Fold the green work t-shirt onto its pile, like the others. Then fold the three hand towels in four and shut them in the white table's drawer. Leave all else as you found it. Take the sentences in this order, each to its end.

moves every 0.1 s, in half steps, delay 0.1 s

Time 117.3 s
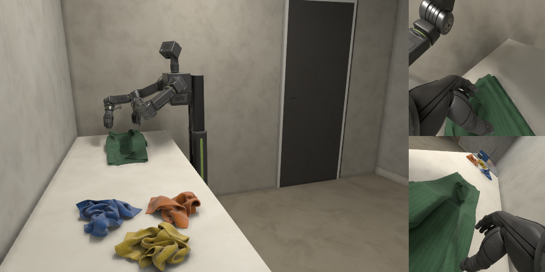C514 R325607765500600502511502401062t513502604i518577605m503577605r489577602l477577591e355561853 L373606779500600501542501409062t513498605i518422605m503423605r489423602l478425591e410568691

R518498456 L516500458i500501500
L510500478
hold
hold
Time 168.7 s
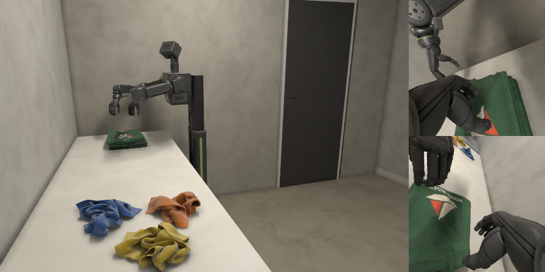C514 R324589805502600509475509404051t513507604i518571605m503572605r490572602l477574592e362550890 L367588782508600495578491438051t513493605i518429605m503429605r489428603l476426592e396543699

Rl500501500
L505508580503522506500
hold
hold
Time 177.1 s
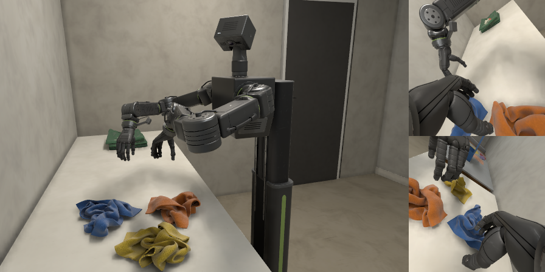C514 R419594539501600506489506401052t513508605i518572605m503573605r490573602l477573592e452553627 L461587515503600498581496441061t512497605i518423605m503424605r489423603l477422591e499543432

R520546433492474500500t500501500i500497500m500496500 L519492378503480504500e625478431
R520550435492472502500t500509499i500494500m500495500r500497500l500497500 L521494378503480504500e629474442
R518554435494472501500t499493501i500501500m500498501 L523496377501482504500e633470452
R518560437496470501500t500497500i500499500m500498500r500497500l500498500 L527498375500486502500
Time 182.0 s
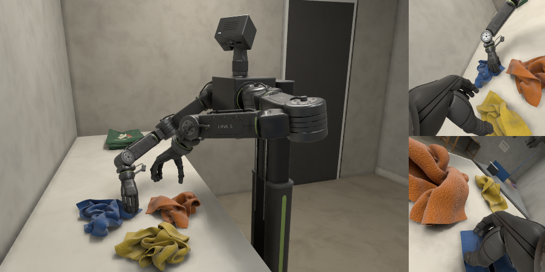C514 R426640512500600500539500408038t513514604i518565605m504565605r490566602l477567592e454575592 L472586456500600500592500460061t512497605i518423605m503424605r489423603l477422591e560532415

Rt502525493i500487497m500494498r500494500l500494500
R501502504t503532489i500483496m500491498r500494500l500495500
Rt501518494i500489498r500495500l500495500
R500502502t498481505i500510502m499504502r500503500l500504500
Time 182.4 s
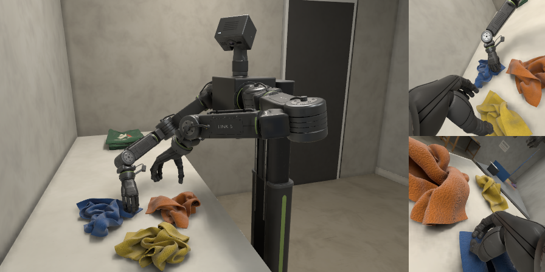C514 R426640512500600500539500408001t515540597i518550602m504558603r490559602l477560592e454575592 L472586456500600500592500460061t512497605i518423605m503424605r489423603l477422591e560532415

R500498502i500513503m499507503
Rm499509503r500506500
Rt500490502i500506501
R502500502m500506502
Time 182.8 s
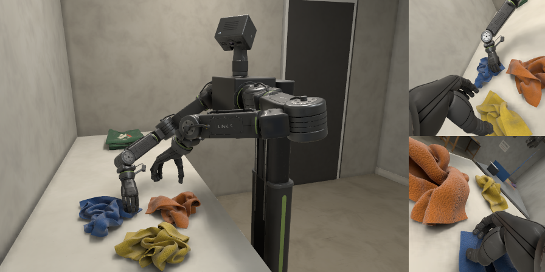C514 R426640512499600500539500408030t512519604i518561605m503562605r490562602l477565592e454575592 L472586456500600500592500460061t512497605i518423605m503424605r489423603l477422591e560532415

Ri500503500
Rt500499500r500499500
Rm500502500
Ri500501500
Rm500501500
Rt500497500i500502500m500503500r500502500l500502500
R502502502t500496500
Rt500496500
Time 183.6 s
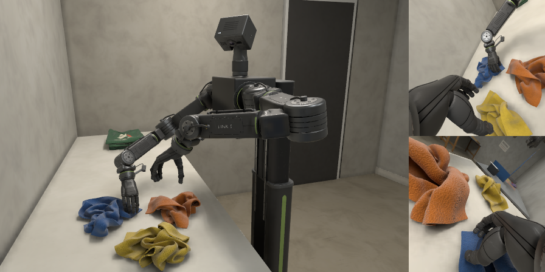C514 R426640512500600500539500408037t512515605i518565605m503565606r490564602l476566592e454575592 L472586456500600500592500460061t512497605i518423605m503424605r489423603l477422591e560532415

R500504502t500496500
hold
Rr500501501
Rm501501500r500502501
R500504502
Rt501500500i500499500m500499500r500499500l500498500
Rt500504500i500495500m500496500r500495500l500494500
Rm500496500r500495500
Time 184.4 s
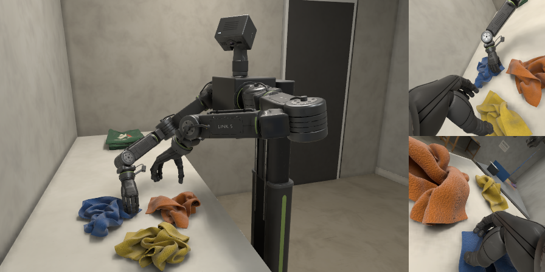C514 R426640512500600500539500408038t513514604i518564605m504565605r490564602l476566592e454575592 L472586456500600500592500460061t512497605i518423605m503424605r489423603l477422591e560532415

R501504504t500505500i500495500m500495500r500495500l500494500
Rt500504500i500495500m500496500r500495500l500495500
R501506504t500504500i500495500m500496500r500495500l501495500
Rt500505500i500495500m500496500r500495500l501495500
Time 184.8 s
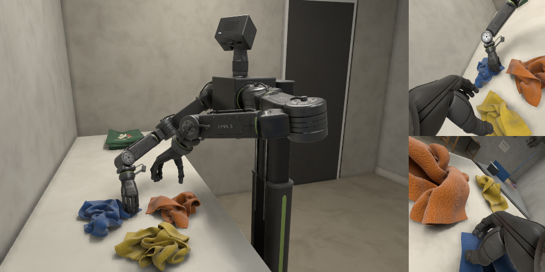C514 R426640512500600500539500408030t513517605i518559605m504560605r490559602l476559592e454575592 L472586456500600500592500460061t512497605i518423605m503424605r489423603l477422591e560532415

R501504504t500505500i500495500m500496500r500495500l500495500
Rt500505500i500495500m500496501r500494500l500495500
Rt500506500i500494500m500496501r500494500l500495500
R501506504t500506500i500494500m500496501r500494500l500495500
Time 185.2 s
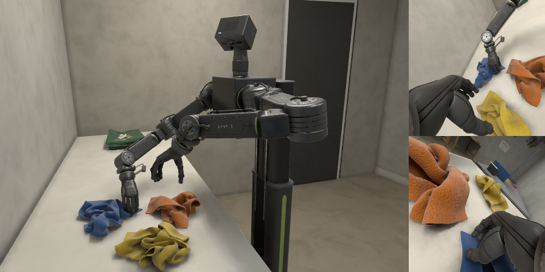C514 R426640512499600500539500408021t512521605i518554606m504555605r490552603l477552592e454575592 L472586456500600500592500460061t512497605i518423605m503424605r489423603l477422591e560532415

Rt500507500i500494500m500495500r500494500l500495500
R501504504t500507500i500493500m500495500r500494499l500495500
Rt500508500i500493500m500495500r500494499l500495500
Rt501508499i500492499m500495500r500494500l500495500
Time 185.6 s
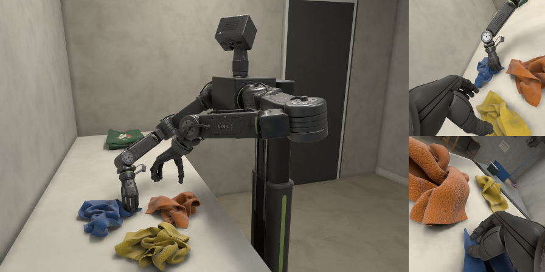C514 R427640512499600500539500408011t512525605i518548606m504549605r490546603l477547592e454575592 L472586456500600500592500460061t512497605i518423605m503424605r489423603l477422591e560532415

R501506504t501509499i500492498m500495500r500495500l500495500
Rt501509499i500493498m500495500r500495500
Rm500495500
R503504504t501503499m500495500
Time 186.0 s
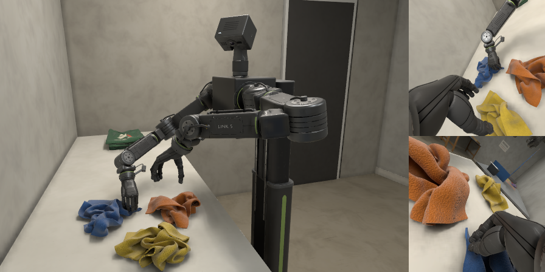C514 R426640512499600500539500408000t512531606i518540605m504543606r489539602l476541592e454575592 L472586456500600500592500460061t512497605i518423605m503424605r489423603l477422591e560532415

Rt502511497i499496499m500498499
Rt504527489i498488494m500494496
R501504504t506540478i497482490m501490494
Rt508542472i497479487m501489493
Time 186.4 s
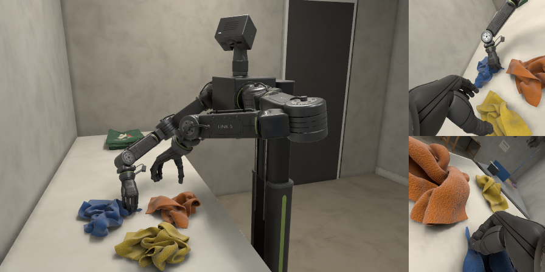C514 R427640512499600500539500408000t510535605i517538604m503541605r490538602l476540592e454575592 L472586456500600500592500460061t512497605i518423605m503424605r489423603l477422591e560532415

Rt509536474
R500502502t508532477
R500504502
hold
hold
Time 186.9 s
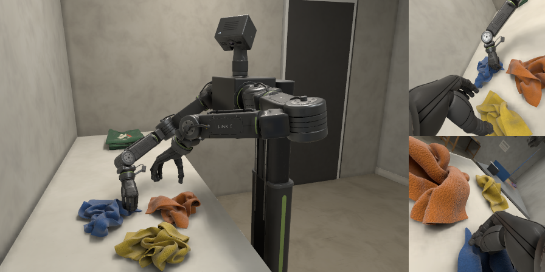C514 R426640512499600500539500408000t511546601i517535603m503541605r490538602l476540592e454575592 L472586456500600500592500460061t512497605i518423605m503424605r489423603l477422591e560532415

Rt507528479
hold
Rt507528479
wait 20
R501498504
R501492504t506524484i498486492m501491495r500501500
R501484504t503506496i500499499m501499498r500507500l499505500
R500476502t501493503i501506502m500501500r500506500l501504500
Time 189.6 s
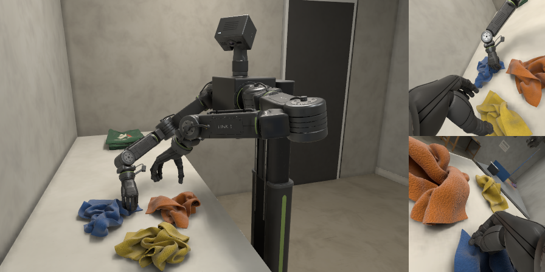C514 R426640512499600500539500408000t512546601i517535603m505542605r490538602l476540592e454575592 L472586456500600500592500460061t512497605i518423605m503424605r489423603l477422591e560532415

R502472502500500498500t500483504i500514503m498507500r500508500l500510500
R500472502t501487504i500511503m500503500r500504500l500505500
R500474502t501481504i501514503m500508500r500508500l500508500
R500478500t502485505i501512504m500503501r500503500l500502500
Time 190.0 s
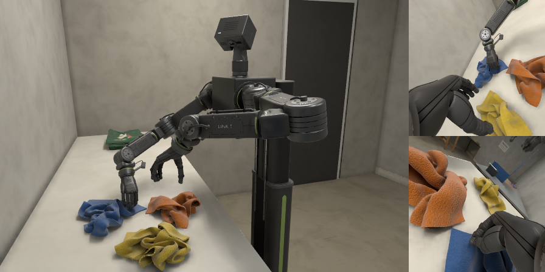C514 R426636512500600500539500408000t511546600i517536601m503545604r490546602l476549592e453574593 L472586456500600500592500460061t512497605i518423605m503424605r489423603l477422591e560532415

R500482500t502479505i501517504m500508501r500507500l500506500
R500484502t502483506i501514505m500504502r500501500l500501500
R498486502t501477505i502518505m500510502r500506500l501507500
R498488502t500481505i502515506m500505502r500500501l501500500
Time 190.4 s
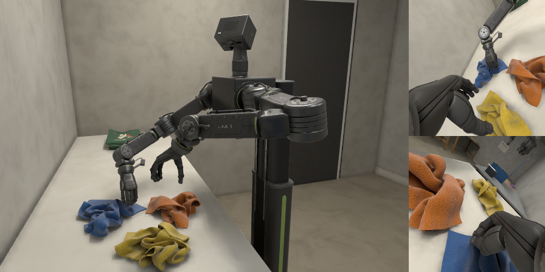C514 R426633512500600500539500408000t511545599i517537600m503547603r490552602l476553592e452573594 L472586456500600500592500460061t512497605i518423605m503424605r489423603l477422591e560532415

R498490502t500476505i503520506m500510502r500505500l500506500
R498490502t501491502i501507502m501501500r500499500l500499500
R498490502t501492500i500507500m501506500r500505500l500505500
Rt501498500i499502500m500502500r500502500l500501500
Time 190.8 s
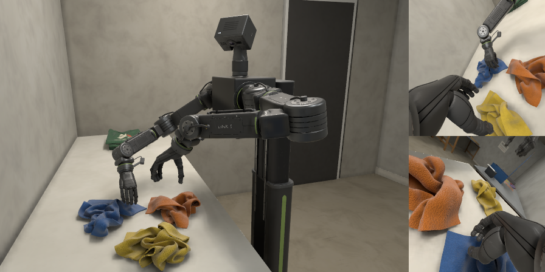C514 R426631512500600500539500408018t511524604i520555606m503555605r490555602l477557592e452572594 L472586456500600500592500460061t512497605i518423605m503424605r489423603l477422591e560532415

R498494500t501493500i499507500m500507500r500508500l500507500
R498494500t500498501i499502500m500502500r500502500l500502500
Rt501493501i499507499m500507500r500507500l500507500
Rt501489501i499510499m500510500r500510500l500511500
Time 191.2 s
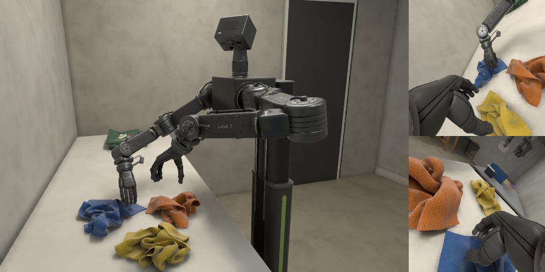C514 R425630512500600500539500408028t512519604i518560606m503560605r489560602l477562592e451572594 L472586456500600500592500460061t512497605i518423605m503424605r489423603l477422591e560532415

R500498502t501484500i499515500m500515500r500513500l500515499
Rt500486500i500513500m500513500r500513500l500512498
hold
Rl500502499
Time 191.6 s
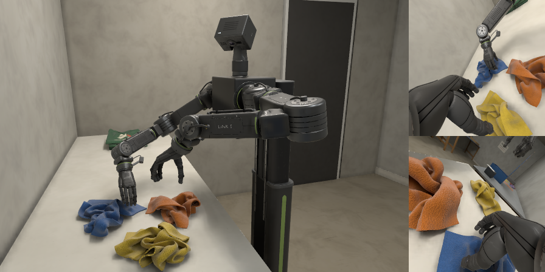C514 R425630511500600500539500408059t513504605i518575606m503575605r489575603l477577591e451572594 L472586456500600500592500460061t512497605i518423605m503424605r489423603l477422591e560532415

hold
Rt500499500i500502500m500502500r500502500l500504499
Rt500499500
hold
hold
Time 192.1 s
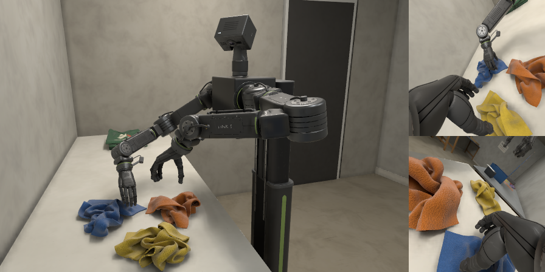C514 R425630511500600500539500408065t512501605i518578605m503578605r489578602l477579590e451572594 L472586456500600500592500460061t512497605i518423605m503424605r489423603l477422591e560532415

R501504504500506500500
R501510506500512500500
R502520510500520500500
R504528511498526500500
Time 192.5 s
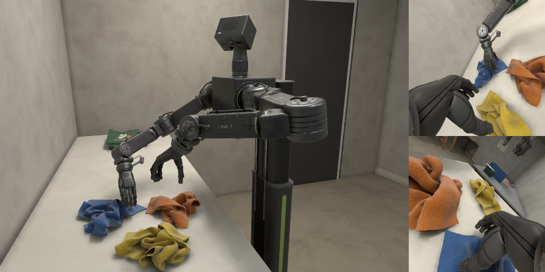C514 R425631512500600500537500407066t512500605i518578605m503579605r489579602l477580590e452572594 L472586456500600500592500460061t512497605i518423605m503424605r489423603l477422591e560532415

R505534513498530500500
R505534513498530500500
R505530513500526500500
R504522509500520502500
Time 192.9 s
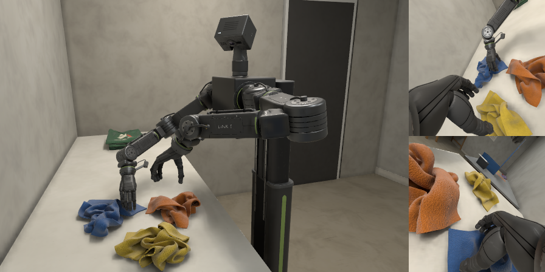C514 R425636513500600500521500402066t512500605i518578605m503579605r489579602l477580590e454575598 L472586456500600500592500460061t512497605i518423605m503424605r489423603l477422591e560532415

R503514507500514502500
hold
hold
hold
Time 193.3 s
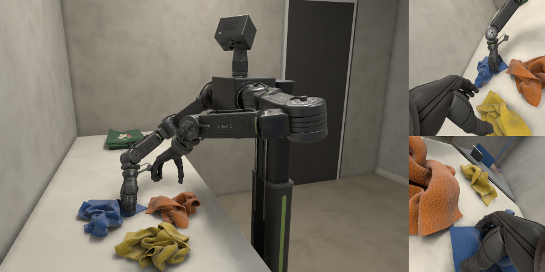C514 R426639514500600500511500401066t512500605i518578605m503579605r489579602l477580590e455576600 L472586456500600500592500460061t512497605i518423605m503424605r489423603l477422591e560532415

R500498502
hold
R500500502
R500504502
R500506502
R502508502
R502508502
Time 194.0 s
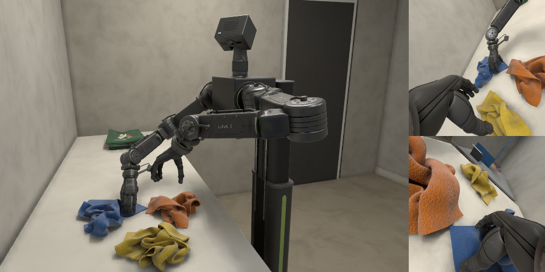C514 R425640514500600500511500401066t512500605i518578605m503579605r489579602l477580590e455577600 L472586456500600500592500460061t512497605i518423605m503424605r489423603l477422591e560532415

R502508502
hold
hold
hold
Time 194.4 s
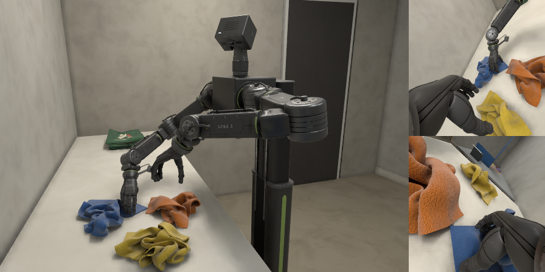C514 R425640514499600499511500401066t512500604i518578605m503578605r489579602l477580590e455577599 L472586456500600500592500460061t512497605i518423605m503424605r489423603l477422591e560532415

Rt501501500
Rt501506500i500497500m500498500r500495500l500496502
Rt501521500i499489501m500494500r500494500l500495502
Rt502535496i499482500m500490500r500494500l500495502
R501508504t502532495i499482499m500489499r500495500l500495501
R501508504t502523494i500484497m500488499r500492500l500492500
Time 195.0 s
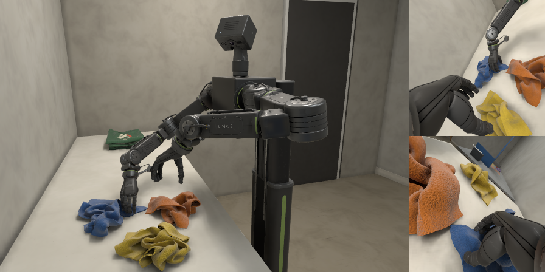C514 R425640514499600500511500401046t513514605i517571606m503574605r489573602l477575592e455577599 L472586456500600500592500460061t512497605i518423605m503424605r489423603l477422591e560532415

Rt500507498i500488498m500488499r500488500l500488500
Rt500499501i500492499m500493500r500491500l500492500
R503504506t499488504i500502501m500501501r500499500l500500501
Rt499478504i501512502m500509502r500507500l501505500
